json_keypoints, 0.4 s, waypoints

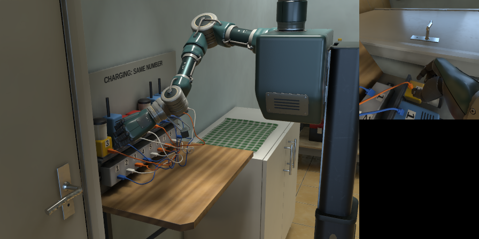R 540 113 200, 79 -1 -61, 2 100 0, 13, tips 15 27 125, 15 66 125, 6 44 74, -10 40 66, -22 39 60. Base. Camera -146 1043 625, 43 -85 -29, -90 -44 -3
{"arm": {"points": [445.7, 114.4, 273.8, 540.1, 96.3, 200.1, 540.6, 129.1, 200.0], "thumb": [14.8, 27.1, 124.8], "index": [15.2, 66.1, 125.4], "middle": [6.2, 43.6, 74.2], "ring": [-9.7, 40.4, 65.7], "little": [-21.6, 38.7, 59.5]}, "base": [0.0, 0.0, 0.000]}

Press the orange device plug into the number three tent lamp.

{"arm": {"points": [453.2, 115.2, 268.6, 547.6, 97.3, 194.8, 548.1, 130.2, 194.8], "thumb": [15.0, 27.0, 124.8], "index": [15.0, 66.2, 125.4], "middle": [6.0, 43.3, 74.4], "ring": [-9.8, 40.7, 64.9], "little": [-21.4, 38.7, 59.6]}}
